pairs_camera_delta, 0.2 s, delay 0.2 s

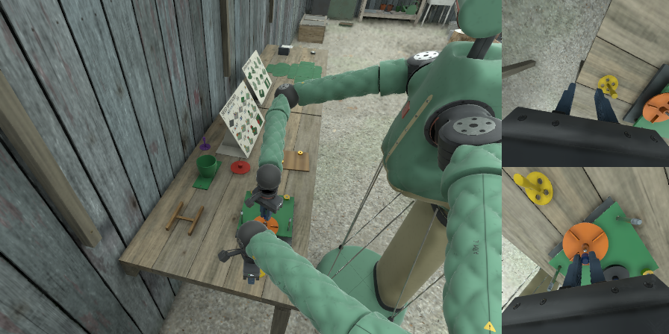R 58 190 1041, -1 76 66, -78 -42 46, 15. L 3 344 857, -1 75 66, 6 -66 75, 36. Base. Camera 944, 2 -75 -66

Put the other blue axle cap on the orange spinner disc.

R: position x=+0 y=+3 z=+2 rotation rx=+0.0 ry=-0.1 rz=+0.0 grip=-15 | L: position x=+0 y=+0 z=+0
